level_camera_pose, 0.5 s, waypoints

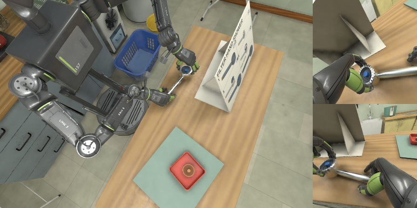R 4 768 336, 43 72 54, 78 0 -63, 29, tips 15 16 124, 15 77 126, 6 43 74, -10 40 66, -22 39 59. L 95 729 447, 3 100 -2, -94 4 34, 61, tips 15 -7 124, 24 -82 125, 6 -84 126, -10 -43 56, -22 -41 51. Base. Camera 783, -9 94 33, 100 9 0
R501692334543572554578500437029t500500500i500500500m500500500r500500500l500500500 L524682362503600498406504534061t500500500i500500500m500500500r500500500l500500500 B500500500

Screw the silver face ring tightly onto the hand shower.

R501692334543572554578500437025t500506500i500494500r500501499l500500499 L524684362500600500406500534046t502461492i499519498m500518496r500501500l501501501
